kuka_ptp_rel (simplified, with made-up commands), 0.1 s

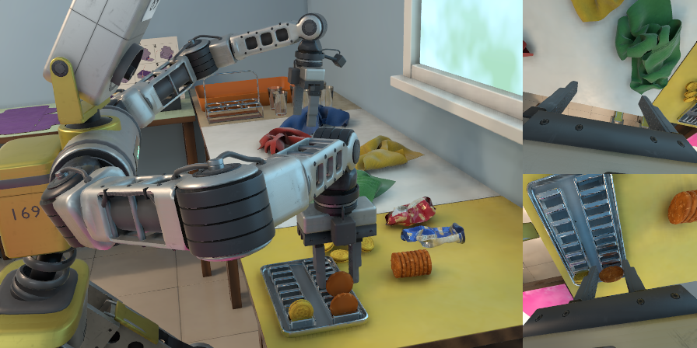R joints 112 54 -110 113 -79 83 -35, 405 -227 60, 0 0 -100, 100 1 0, 42. L joints 115 44 -102 70 109 -109 29, 490 309 181, -14 0 -99, 4 -100 0, 110. Torso joints 238. Base. Camera 194 -941 514, 13 93 -35, 98 -17 -7

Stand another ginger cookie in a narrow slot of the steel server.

R: PTP_REL {A1 -0.43, A2 0.21, A3 -0.23, A4 0.17, A5 -0.51, A6 -0.42, A7 -0.02}
R: GRIP(39.2)
